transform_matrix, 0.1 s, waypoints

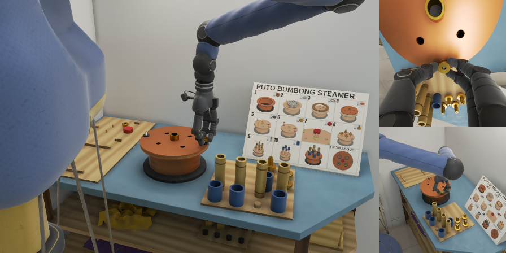R 562 -387 136, 0 -1 -100, 92 -39 0, 16, tips 0 -20 176, 15 20 178, -15 18 177. Base. Camera -616 -450 696, 91 9 -40, 10 -100 0
matrix: 0.391 0.921 -0.002 0.562 0.921 -0.391 -0.011 -0.387 -0.011 0.002 -1.000 0.136; gripper: 0.016; thumb: 0.000 -0.020 0.176; index: 0.015 0.020 0.178; middle: -0.015 0.018 0.177
base: 0.000 0.000 0.000

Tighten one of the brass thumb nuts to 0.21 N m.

matrix: 0.438 0.899 -0.004 0.561 0.899 -0.438 -0.009 -0.386 -0.010 0.001 -1.000 0.136; gripper: 0.003; thumb: 0.000 -0.008 0.172; index: 0.015 0.007 0.174; middle: -0.015 0.009 0.174
